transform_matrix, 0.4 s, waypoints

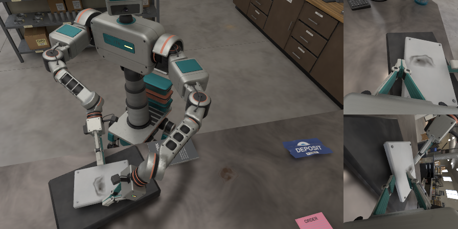R 645 305 110, 61 62 -49, 34 35 87, 39. L 758 441 106, 49 -50 -71, -74 -67 -3, 0. Camera 934 797 947, -59 -33 -73, -51 86 3
right matrix: -0.713 0.344 0.610 0.645 0.701 0.348 0.623 0.305 0.002 0.872 -0.489 0.110; gripper: 0.039
left matrix: 0.464 -0.739 0.488 0.758 -0.541 -0.673 -0.504 0.441 0.701 -0.030 -0.712 0.106; gripper: 0.000

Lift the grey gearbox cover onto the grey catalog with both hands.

right matrix: -0.732 0.296 0.614 0.641 0.682 0.318 0.659 0.315 -0.001 0.901 -0.435 0.126; gripper: 0.034
left matrix: 0.469 -0.745 0.475 0.735 -0.528 -0.667 -0.526 0.434 0.708 -0.004 -0.706 0.111
